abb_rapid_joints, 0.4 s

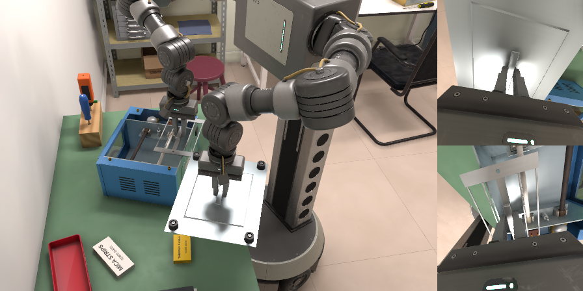R joints 96 1 -112 106 -68 0 147, 429 -24 177, 0 0 -100, 73 -68 1, 13. L joints 108 39 -123 115 -65 3 30, 471 291 216, 0 0 -100, 73 -68 0, 14. Torso joints 836. Base. Camera 879 905 1040, -40 -63 -67, -85 53 2
T_ROB_R: MoveAbsJ [96.3,1.3,-111.7,106.1,-67.9,0.0,146.7], vmax, fine, tool0;
T_ROB_R: g_MoveTo 13.4;
T_ROB_L: MoveAbsJ [107.6,38.9,-123.1,115.3,-64.9,3.2,30.4], vmax, fine, tool0;
T_ROB_L: g_MoveTo 13.7;
Set_torso [835.7];
Set_base [0.0,0.0,0.0];

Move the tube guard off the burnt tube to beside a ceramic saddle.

T_ROB_R: MoveAbsJ [94.9,0.7,-112.3,106.1,-67.6,-1.6,147.2], vmax, fine, tool0;
T_ROB_R: g_MoveTo 30.4;
T_ROB_L: MoveAbsJ [107.8,39.0,-123.0,115.6,-65.0,3.2,30.5], vmax, fine, tool0;
T_ROB_L: g_MoveTo 0.0;
